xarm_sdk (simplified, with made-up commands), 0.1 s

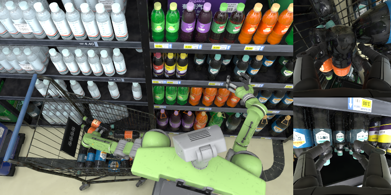R 605 -122 1188, 85 47 -25, -48 88 0, 59, tips 19 -37 146, 18 38 147, -18 37 147, -18 -37 146. L 240 705 608, 43 8 -90, -89 22 -40, 77, tips 19 47 146, 18 -46 147, -18 -46 147, -18 46 147. Base. Camera -250 86 2432, 43 17 -88, 27 -96 -5
right.set_servo_cartesian([604.9, -122.4, 1187.6, 179.4, 75.4, -151.8])
right.set_gripper_position(397)
right.move_thumb(18.5, -37.1, 146.4)
right.move_index(18.4, 37.8, 146.5)
right.move_middle(-18.4, 37.3, 146.6)
right.move_ring(-18.4, -37.0, 146.2)
left.set_servo_cartesian([239.8, 705.4, 608.2, -155.8, 9.7, -99.7])
left.set_gripper_position(517)
left.move_thumb(18.9, 46.9, 146.0)
left.move_index(18.4, -45.8, 146.6)
left.move_middle(-18.4, -45.7, 146.7)
left.move_ring(-18.4, 45.8, 146.5)
base.move(0.0, 0.0, 0.0)

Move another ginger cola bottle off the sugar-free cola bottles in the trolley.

right.move_thumb(18.4, -37.8, 147.0)
right.move_index(18.4, 38.0, 146.4)
right.move_middle(-18.4, 38.0, 146.6)
right.move_ring(-18.4, -37.5, 146.0)
left.set_servo_cartesian([240.4, 706.2, 607.9, -155.8, 9.8, -99.6])
left.set_gripper_position(454)
left.move_thumb(18.9, 39.9, 147.0)
left.move_index(18.4, -39.8, 146.6)
left.move_middle(-18.4, -39.7, 146.7)
left.move_ring(-18.4, 39.8, 146.5)
